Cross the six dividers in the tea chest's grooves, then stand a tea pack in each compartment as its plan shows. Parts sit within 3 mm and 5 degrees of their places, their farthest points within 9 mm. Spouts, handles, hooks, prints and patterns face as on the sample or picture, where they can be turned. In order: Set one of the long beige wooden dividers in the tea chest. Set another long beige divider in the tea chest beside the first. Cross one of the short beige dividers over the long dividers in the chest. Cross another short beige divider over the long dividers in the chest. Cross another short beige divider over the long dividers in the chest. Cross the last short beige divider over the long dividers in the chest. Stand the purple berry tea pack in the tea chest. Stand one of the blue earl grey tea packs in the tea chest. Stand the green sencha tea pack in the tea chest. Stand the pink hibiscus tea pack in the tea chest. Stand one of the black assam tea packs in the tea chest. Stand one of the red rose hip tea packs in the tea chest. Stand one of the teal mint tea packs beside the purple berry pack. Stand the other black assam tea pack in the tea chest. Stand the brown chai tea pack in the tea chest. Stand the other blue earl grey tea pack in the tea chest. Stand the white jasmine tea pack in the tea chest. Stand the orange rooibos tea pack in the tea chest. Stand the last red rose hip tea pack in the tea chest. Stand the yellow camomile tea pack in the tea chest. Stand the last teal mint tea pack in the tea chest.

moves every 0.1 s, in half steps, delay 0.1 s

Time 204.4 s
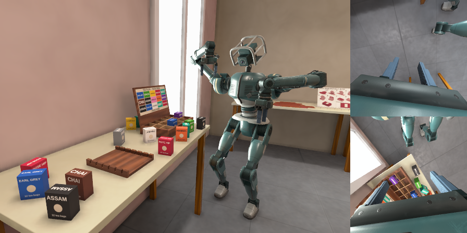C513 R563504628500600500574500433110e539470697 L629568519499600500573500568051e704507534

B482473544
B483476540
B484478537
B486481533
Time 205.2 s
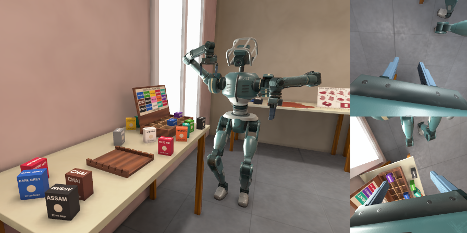C513 R563505631500600500587500450110e526470694 L650568539499600500557500582051e720507567

B496495508
hold
hold
hold
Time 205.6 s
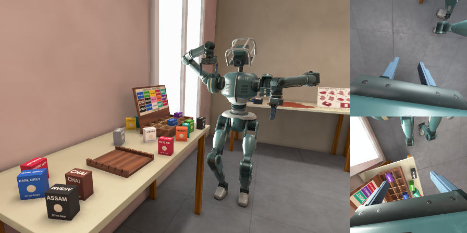C513 R563505632500600500588500452110e526470694 L652568541499600500556500583051e721507570

R485492477503500499460
R470484456503502499460
R455486433503502497460e507494453
R447492420505502498460e510496442
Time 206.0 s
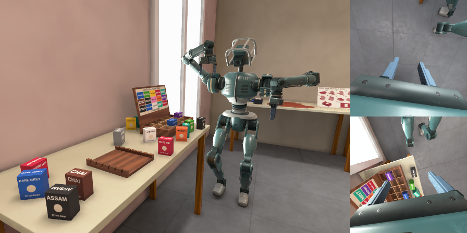C513 R559502626501600501587500451092e526469688 L652568541499600500556500583051e721507570

R443496414505500498468e511500432
R441500413505500498500e513504428
R439502412505502498500e517506423
R442508411505502498500e521510418
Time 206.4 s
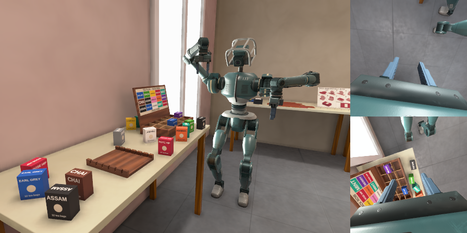C513 R546502608504600505587500450057e529470673 L652568541499600500556500583051e721507570

R444524416505502498500e519520417
R448542422505502498500e516528425
R455562433503502497500e510536435
R463578445503502497500e501542447
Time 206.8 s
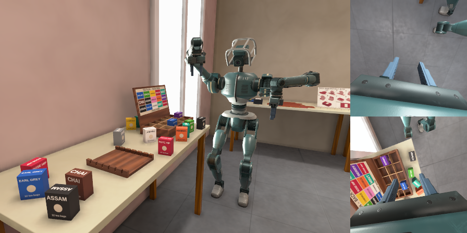C513 R534508591506599510586500449056e532476656 L652568541499600500556500583051e721507570

R472592457505502498500e495546457
R477598465505502498500e491544467
R484602475505502498500
R488602482505502498500
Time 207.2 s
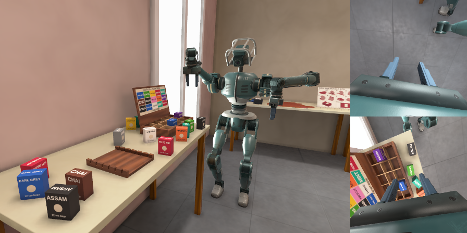C513 R528528582509599514585500448056e530485648 L652568541499600500556500583051e721507570

R490604488505502498500
R491604490503502497500
R495604492503502497500
R496606494506502496500e497548480
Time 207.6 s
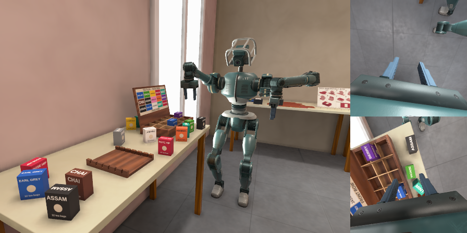C513 R526550579511598517584500446056e527497644 L652568541499600500556500583051e721507570

R499602497506500496500
R501596498505500498500
R500574500
R500554500503502499500
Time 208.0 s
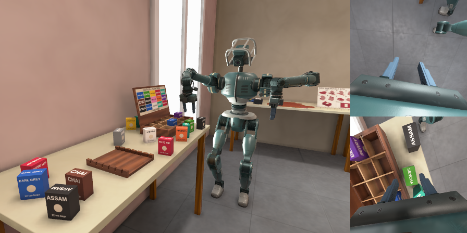C513 R526572579514597521584500446056e527506640 L652568541499600500556500583051e721507570

R500530500
hold
R500500500
hold
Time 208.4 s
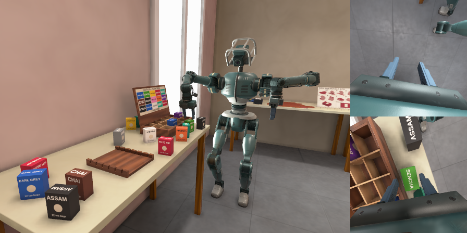C513 R526577579514596522584500445056e527509640 L652568541499600500556500583051e721507570

R500500500
hold
R500504500
R501524498
R501544496499498502500
R501544496
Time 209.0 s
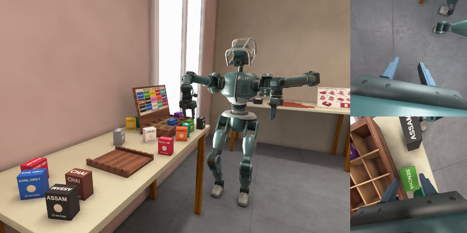C513 R526580578514596522584500445056e528511639 L652568541499600500556500583051e721507570

R500532500e496526499
R500516500
hold
R500500500
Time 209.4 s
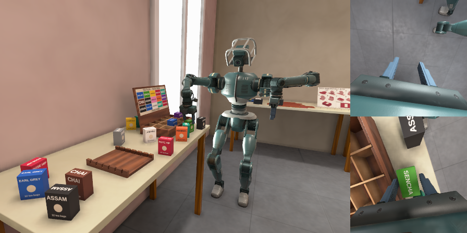C513 R526586578514597522584500446056e527515639 L652568541499600500556500583051e721507570

R500500500500500500486
hold
hold
hold
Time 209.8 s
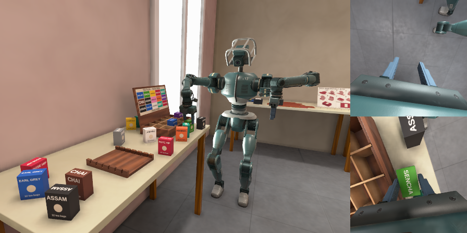C513 R526586578514597522584500446043e527515639 L652568541499600500556500583051e721507570

hold
hold
R500480500499506502500
R500460500500512504500
R500450500500522506500
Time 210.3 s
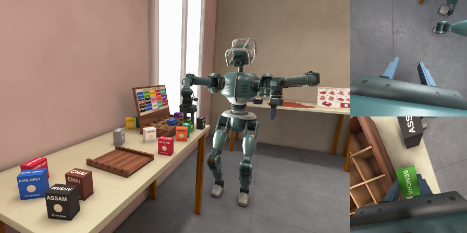C513 R526582578513597521582502442043e527512639 L652568541499600500556500583051e721507570

R500454500499532508500
R496456499498536510500
R496456499498536510500
R499454497498536510500
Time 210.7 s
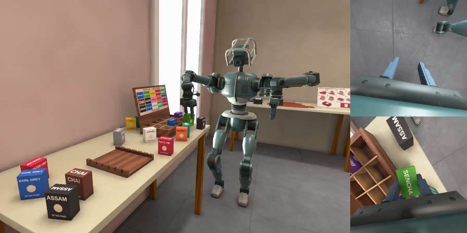C513 R525572578511598517564506424043e526506642 L652568541499600500556500583051e721507570

R499456497499536508500
R496456499499538508500
R494456500499538508500e504466512
R494456500498538510500
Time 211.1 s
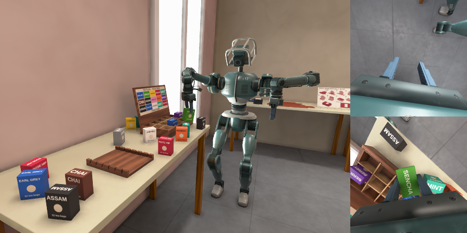C513 R524563578509599513540509409043e526499645 L652568541499600500556500583051e721507570

R494456498497536507500
R492456499497536507500
R489456500497536507500
R489458500497536507500
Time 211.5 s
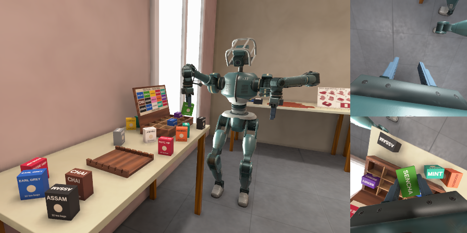C513 R523553577506599509513508401043e526494647 L652568541499600500556500583051e721507570

R487458499497538507500
R483460500496538505500
R478462500496538505500
R470472501496536505500
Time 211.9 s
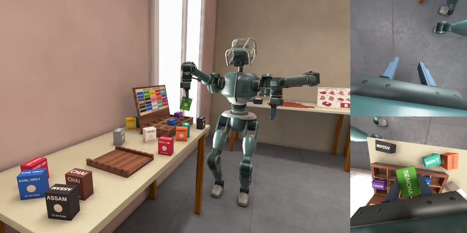C513 R519544578504600505485506401043e527490649 L652568541499600500556500583051e721507570

R463480501496536505500
R458490503496538505500
R455496504494538504500e488506510
R454500504494538504500e488510510
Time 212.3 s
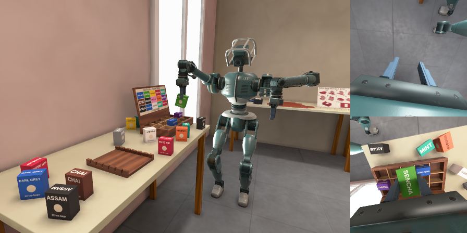C513 R511542578501600501458501409043e525489651 L652568541499600500556500583051e721507570

R454502504494538504500
R456502502494536504500
R454500502494536504500
R454500502495536502500e492514503
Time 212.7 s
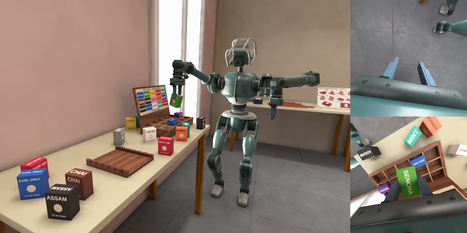C513 R501542579498600497434496425043e524491653 L652568541499600500556500583051e721507570

R454500502493538502500e490516505
R455500504493538502500
R455498504493538502500
R454498504493538502500
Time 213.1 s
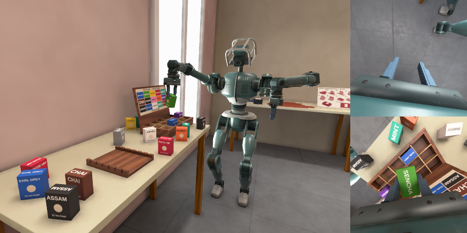C513 R491542580496600492416492447043e522494653 L652568541499600500556500583051e721507570

R454500502493536502500
R456500502492536499500
R456500502492538499500
R454500504492538499500
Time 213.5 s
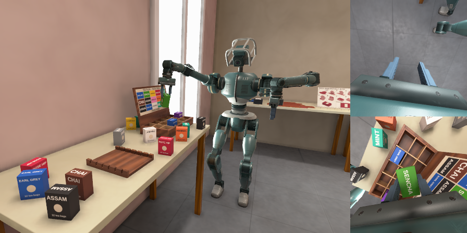C513 R481542581493599488404490473043e522496652 L652568541499600500556500583051e721507570

R456504502492536499500
R458510503492536499500
R461518502492536499500
R468528500490536498500
